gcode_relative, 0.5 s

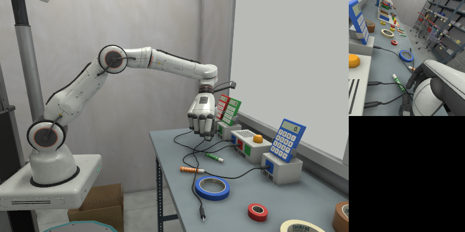R 676 68 62, 12 -3 -99, -39 -92 -1, 6, tips 24 47 154, 25 87 157, 9 62 105, -14 57 94, -31 56 84. Base. Camera 493 -757 401, 4 96 -27, 100 -4 0

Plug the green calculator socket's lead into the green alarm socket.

G91 G1 X-28.1 Y-97.1 Z-7.8 A-0.2 B0.3 C-19.8 S6.6
